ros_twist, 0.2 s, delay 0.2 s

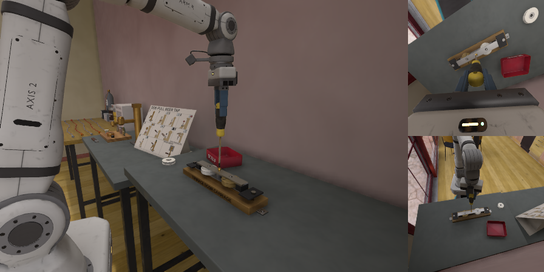R 503 128 1097, 2 -1 -100, 14 99 0, 30. Camera 220 -402 1170, 39 89 -24, 92 -40 0

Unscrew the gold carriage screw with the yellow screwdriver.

twist: {linear: {x: -0.001, y: -0.001, z: -0.015}, angular: {x: 0.02, y: -0.01, z: 0.00}}
gripper: {position: 0.021}
